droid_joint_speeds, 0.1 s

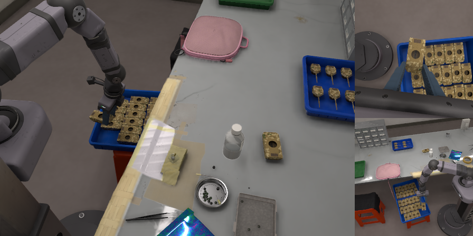R joints 29 71 96 42 24 -145, 424 -116 570, 6 28 -96, 97 -25 -1, 45. Torso joints 739. Camera -352 -495 1506, 65 8 -76, 10 -99 -1

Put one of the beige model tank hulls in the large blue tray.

[0.00, 0.64, -0.77, -0.45, 0.28, -0.18, 0.69, 0.000]
